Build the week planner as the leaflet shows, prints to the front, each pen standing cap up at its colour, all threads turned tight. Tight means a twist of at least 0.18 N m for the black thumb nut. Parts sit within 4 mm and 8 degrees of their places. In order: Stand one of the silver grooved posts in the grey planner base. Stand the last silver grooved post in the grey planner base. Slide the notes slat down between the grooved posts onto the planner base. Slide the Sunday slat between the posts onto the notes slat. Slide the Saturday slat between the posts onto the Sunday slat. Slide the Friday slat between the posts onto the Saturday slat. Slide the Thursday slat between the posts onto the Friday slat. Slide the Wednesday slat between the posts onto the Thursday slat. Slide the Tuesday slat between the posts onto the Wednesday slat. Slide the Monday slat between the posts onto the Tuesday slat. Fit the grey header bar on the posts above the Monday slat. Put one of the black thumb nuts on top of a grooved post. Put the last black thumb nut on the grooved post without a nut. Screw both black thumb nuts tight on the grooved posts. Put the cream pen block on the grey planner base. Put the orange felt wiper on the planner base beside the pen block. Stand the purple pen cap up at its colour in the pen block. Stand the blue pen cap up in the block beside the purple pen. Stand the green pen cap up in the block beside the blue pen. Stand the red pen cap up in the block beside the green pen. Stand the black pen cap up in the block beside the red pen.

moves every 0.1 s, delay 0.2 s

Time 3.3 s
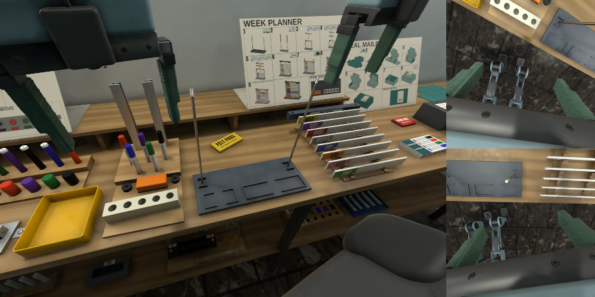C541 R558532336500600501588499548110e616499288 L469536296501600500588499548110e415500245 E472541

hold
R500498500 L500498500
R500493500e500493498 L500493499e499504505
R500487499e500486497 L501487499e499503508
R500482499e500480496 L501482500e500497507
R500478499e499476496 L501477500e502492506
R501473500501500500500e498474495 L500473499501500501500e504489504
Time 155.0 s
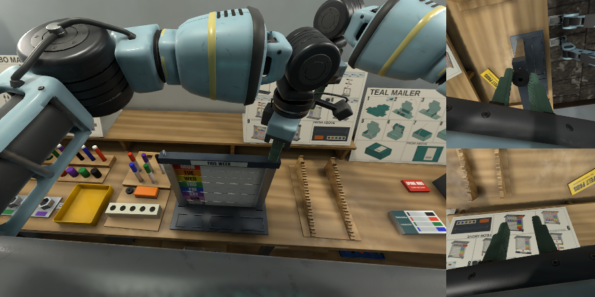C548 R559581362501600500400501492036e598536297 L529585320501600501455501411025e453530311 E504548

hold
L500502500
hold
L500502499
hold
L499502500
hold
L499502501
hold
L500502502
hold
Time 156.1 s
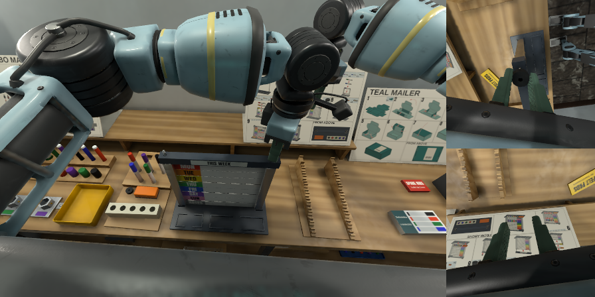C548 R559581362501600500400501492036e598536297 L529585320501600501455501411025e453531311 E504548

L501502501
hold
L502503500
L502502499
L501502498
L500502498
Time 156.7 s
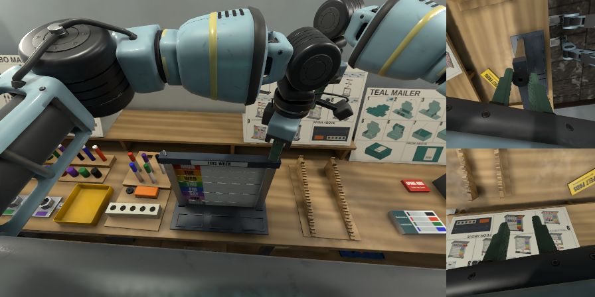C548 R559581362501600500400501492036e598536297 L530585321501600501455501411025e454531311 E504548

L499502498
L498502497
L498502498
L497502500
L497502502
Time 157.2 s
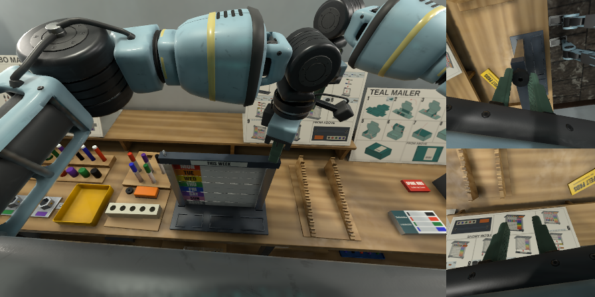C548 R559581362501600500400501492036e598536297 L529585320501600501455501411025e453531311 E504548

hold
L499503503
L499502504
L500502504
L501503503
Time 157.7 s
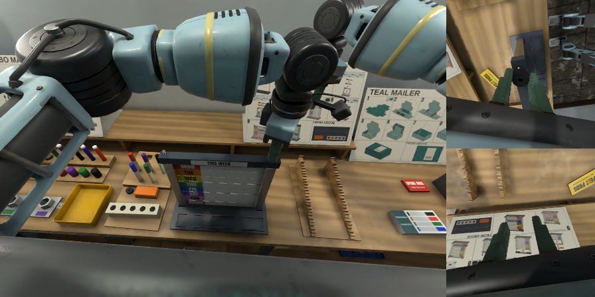C548 R559581362501600500400501492036e598536297 L529585321501600500454501411025e452531311 E504548

L501503502
L501502502
L502502502
L503502501
L503503500
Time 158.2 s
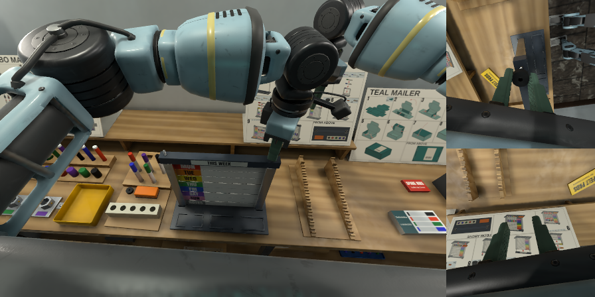C548 R559581362501600500400501492036e598536297 L529585321501600500455501411025e453531311 E504548

L502502499
L502502498
L502502497
L502502497
L501503497
